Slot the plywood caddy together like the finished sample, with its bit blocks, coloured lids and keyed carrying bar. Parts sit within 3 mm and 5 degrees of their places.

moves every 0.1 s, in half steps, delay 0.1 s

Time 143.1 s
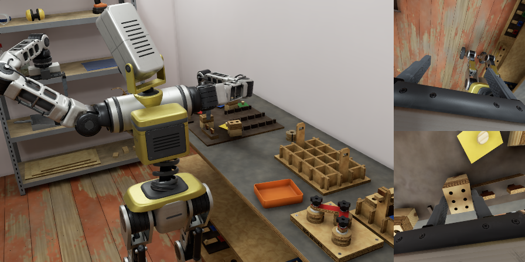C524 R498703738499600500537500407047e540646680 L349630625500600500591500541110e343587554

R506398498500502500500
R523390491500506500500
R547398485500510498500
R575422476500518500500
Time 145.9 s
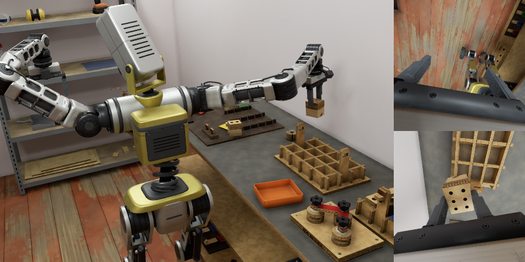C524 R614659653508600501424507435047e568619596 L349630625500600500591500541110e343588554

R546494390498528498500
R544516398500526498500e484512461
R537540410500522498500e494540468
R528566435498516498500e499570476
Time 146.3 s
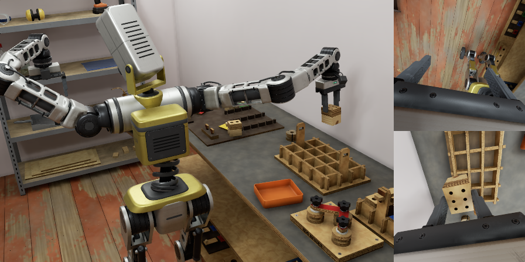C524 R624659630509600498412507453047e564619586 L349630625500600500591500541110e343588554

R516584463498510500500e501596486
R507592486e500604498
R502588498e496600506
R498568502e495578510
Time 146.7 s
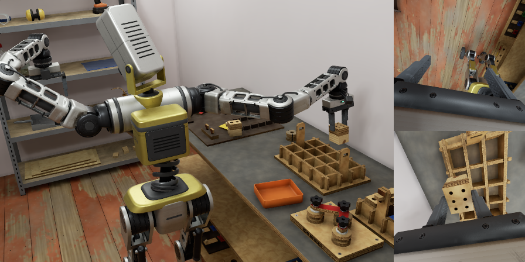C524 R628676620509600497408508460047e564638583 L349630625500600500591500541110e343588554

R498546502e495558512
R500524500e496530506
R500508500
hold
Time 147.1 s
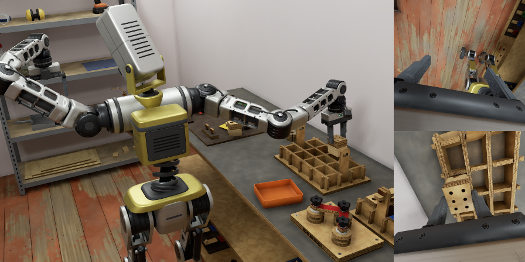C524 R628687621510600497409508460047e563651585 L349630625500600500591500541110e343588554

hold
R502510498502500500500e498516504
R502522498e494532508
R496518502e493536510
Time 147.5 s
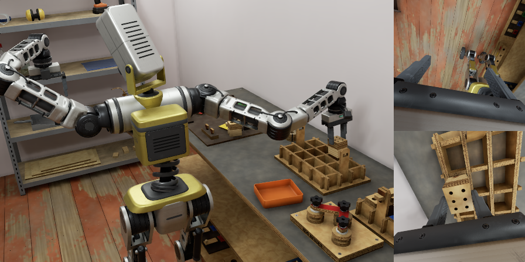C524 R628689620509600498409508460047e563652585 L349630625500600500591500541110e343588554

R494506504e495530512
R500504500503502510500e507508520
R508510498507500520500
R508520498
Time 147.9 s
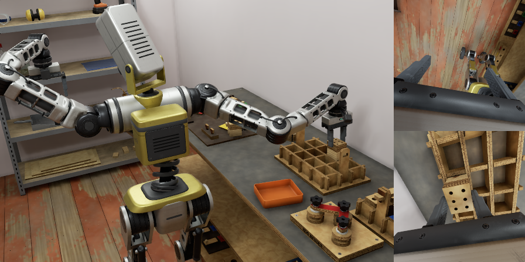C524 R628691621505600500408504461047e563657588 L349630625500600500591500541110e343588554

R504528498
R500536498500502500500
R500542498
R502540500
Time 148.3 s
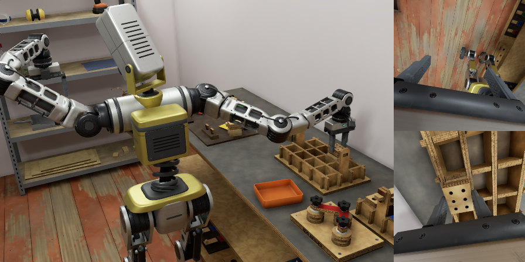C524 R629698620500600501408500461047e564657591 L349630625500600500591500541110e343588554

R500532500
R500518500
hold
hold
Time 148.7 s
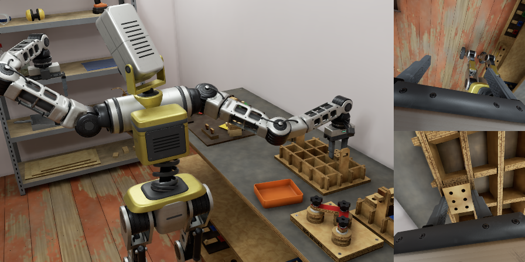C524 R629703620500600501408500461047e563660591 L349630625500600500591500541110e343588554

hold
R500500500
R500500500500500500512
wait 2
R500498500
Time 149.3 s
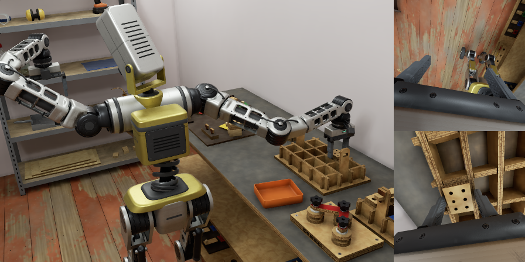C524 R629703620500600501408500461059e563660591 L349630625500600500591500541110e343588554

R500496500
R500480500
R500460500500498500500e506488502
R498432508
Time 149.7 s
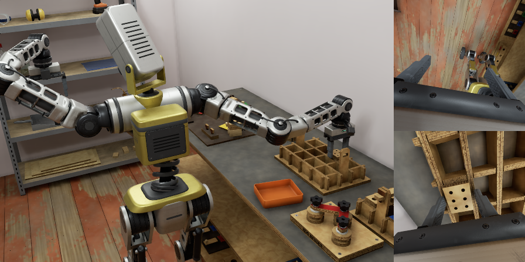C524 R629702620500600501408500461059e564659591 L349630625500600500591500541110e343588554

R495410516500496500504
R490402534500488500500
R483410555500482500500e520436509
R476430579500476500500e519426511
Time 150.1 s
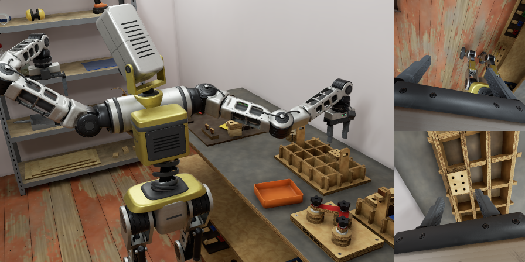C524 R628684624500600501410501457063e566652592 L349630625500600500591500541110e343588554

R471452595500470500500e515434519
R466478604500466500500e516444531
R466494608500466500500e514446537 Le500502500
R462504608500466502500e512460545
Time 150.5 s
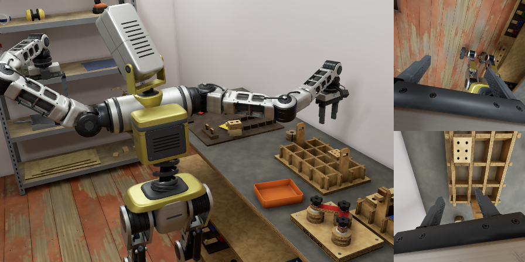C524 R621673643500600501421501439063e570638596 L349630625500600500591500541110e343587554

R458506606500466502500
R450506603502466500500
R443504599502466500500
R433504590500464500500e505504546
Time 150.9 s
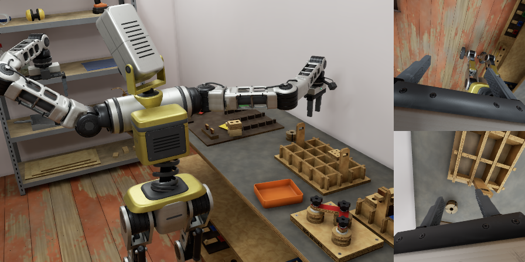C524 R612674666500600500439500421063e573632607 L349630625500600500591500541110e343588554

R427504586500464500500e503506546
R420504578500466500500e502508540
R410504571500468500500
R404504563500470500500
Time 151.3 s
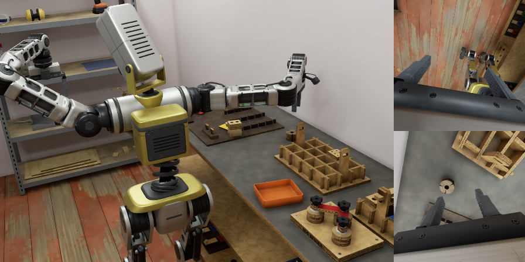C524 R597675684500600500461500408063e573633617 L349630625500600500591500541110e343588554

R401506555500470500500
R397504548500472500500
R395504544502472500500
R394504542502472502500e496508544
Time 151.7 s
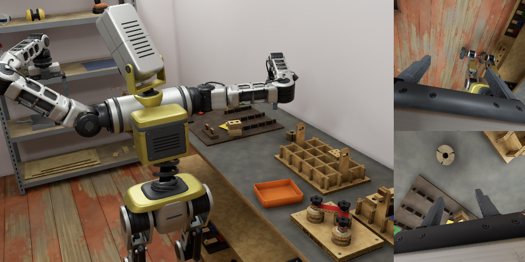C524 R575676696500600500483500402063e573632625 L349630625500600500591500541110e343588554

R394504540500472502500
R396508542500474500500
R400516541500474500500
R406530537500476500500
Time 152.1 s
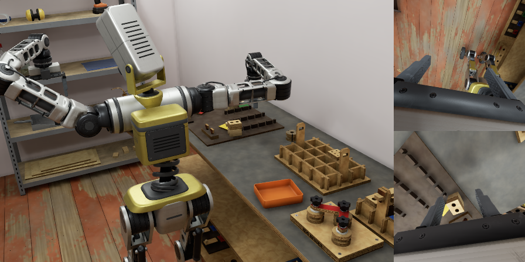C524 R552677705500600500503500400063e571633637 L349630625500600500591500541110e343588554

R416544533500478502500
R437562525500484502500
R457570516500488500500
R480562507
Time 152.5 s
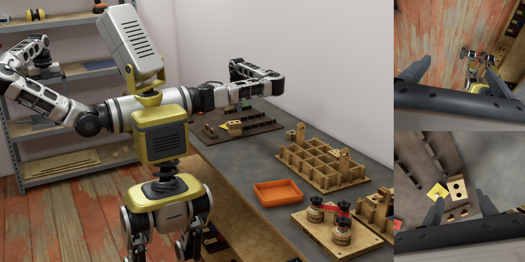C524 R535686712500600500519500402063e567634648 L349630625500600500591500541110e343588554

R494544504
R500522502
hold
hold
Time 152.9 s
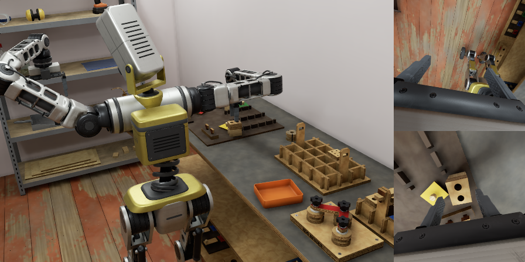C524 R532696713500600500521500402063e566634651 L349630625500600500591500541110e343588554

hold
R502512498
R502524498500498500500
R502532498
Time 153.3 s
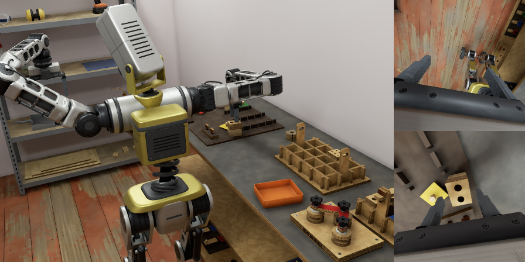C524 R532698713500600500521500402063e566634651 L349630625500600500591500541110e343588554

R500534500
R500524500
R500512500500500500460
R498502502502500500460
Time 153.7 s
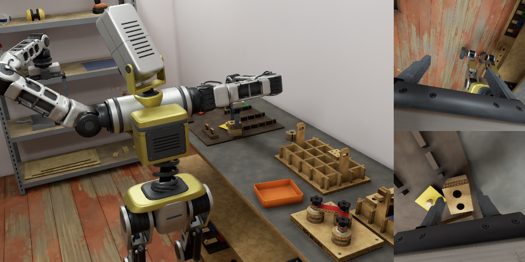C524 R532704713500600500522500402063e566635651 L349630625500600500591500541110e343588554

R498500500500500500460
R500500500500500500490
R500496500500500500490
R500480500500500500490
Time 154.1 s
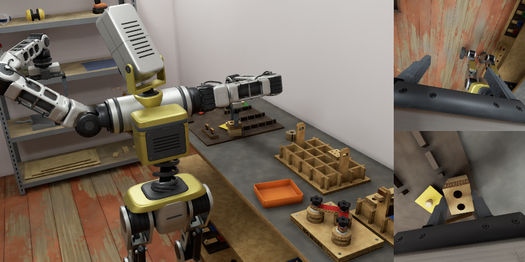C524 R532704713500600500522500402047e566635651 L349630625500600500591500541110e343588554

R500456500
R500426500
R500400500
R502386500
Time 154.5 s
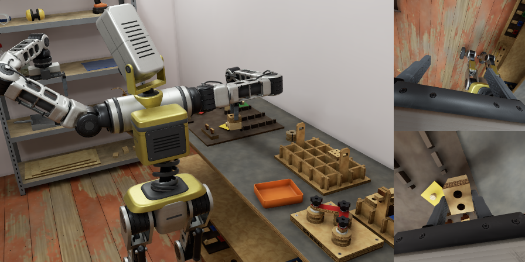C524 R532692713500600500522500402047e567634650 L349630625500600500591500541110e343588554

R508386496500498500500
R533400484500490500500
R562420469498482502500
R586452457498474502500e521504451
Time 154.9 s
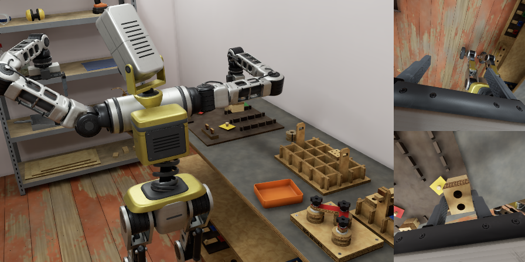C524 R537670711500600500527500404047e567633649 L349630625500600500591500541110e343588554

R601478451498468500500e523508437
R607492448498466500500e520502431
R607496448498468500500e516480427 Le500496500
R607496446498468500500e510458426
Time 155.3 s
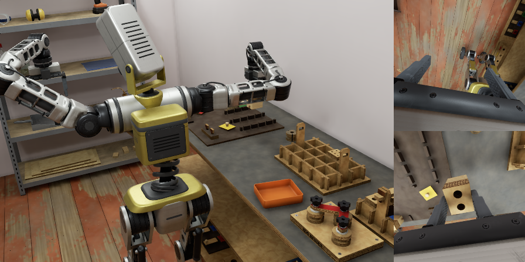C524 R558665700499600499548499412047e571634636 L349630625500600500591500541110e343588554

R607492448498466500500e504444432
R607490448498466498500e497440442
R607492446498466498500e495452452
R605492442498464498500e494470460
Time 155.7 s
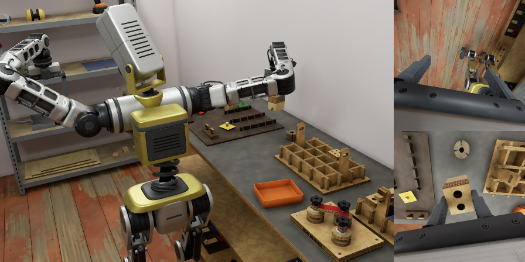C524 R581663689500600497568498426047e573623622 L349630625500600500591500541110e343587554

R602492437498462500500e494474466
R596492429498462500500
R590492421498460498500
R583492414498458498500
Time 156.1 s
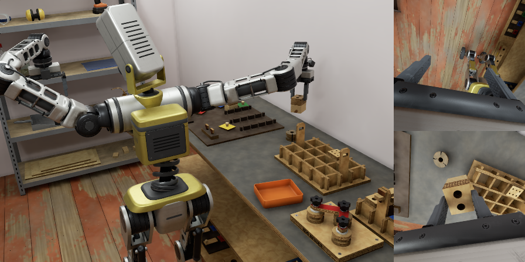C524 R603662675501600496585497447047e571617614 L349630625500600500591500541110e343587554

R575490408498458498500
R566490399498458498500
R556490395498458498500e489504447
R546490390498456498500e487506443
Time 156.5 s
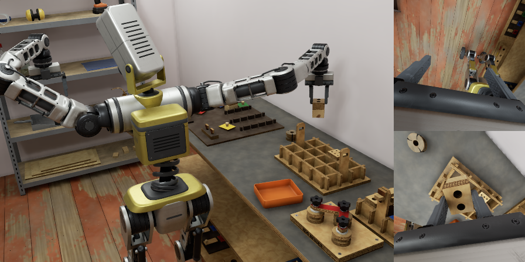C524 R618660654504600495597495476047e570616605 L349630625500600500591500541110e343587554

R540492388496456498500e483504443
R536492386496458498500e481502445
R534490386498458498500
R532490388498458498500
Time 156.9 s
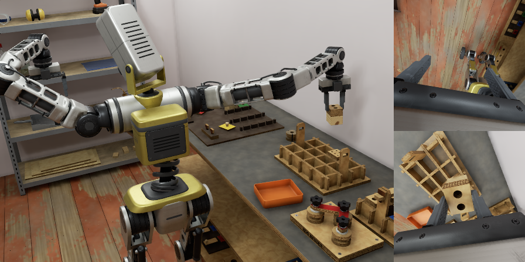C524 R627658630507600495600494507047e567617593 L349630625500600500591500541110e343588554

R532496390498458498500
R529520403498464498500e494546470
R522548423500470498500e503588476
R514574457500482500500e505600488
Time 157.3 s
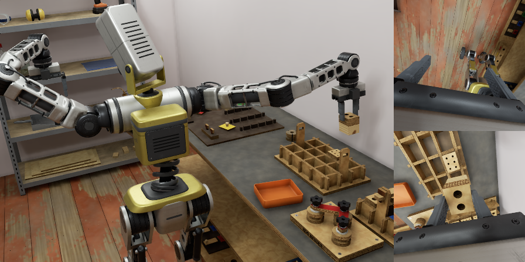C524 R634660608509600497594492534047e564621584 L349630625500600500591500541110e343588554

R505586484e500596498
R500590500e498594506
R500586502e493586510
R500568502e495564512
